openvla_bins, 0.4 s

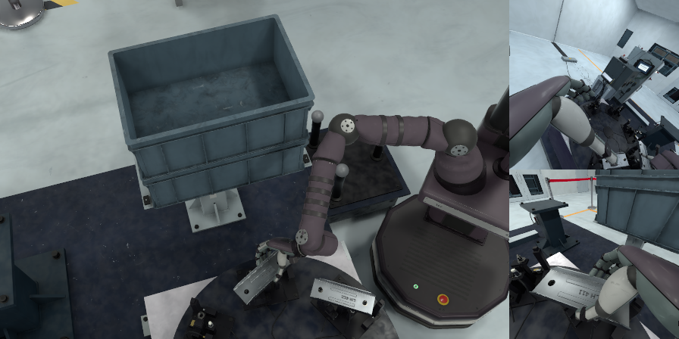R 40 332 1731, -39 77 51, -68 -61 41, 64, tips 15 -5 141, 21 74 140, 4 75 140, -12 74 136, -28 74 121. L 660 288 1267, -87 11 48, 16 -86 48, 114, tips 15 24 137, 21 -109 141, 4 -109 141, -13 -110 136, -28 -111 118. Camera 1728, -2 -51 -86

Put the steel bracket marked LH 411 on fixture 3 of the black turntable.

129 134 137 127 128 128 111 128 129 128 128 128 128 128 128 128 129 127 128 128 128 128 128 128 128 128 128 128 255 128 128 128 128 128 128 128 128 128 128 128 128 128 128 128
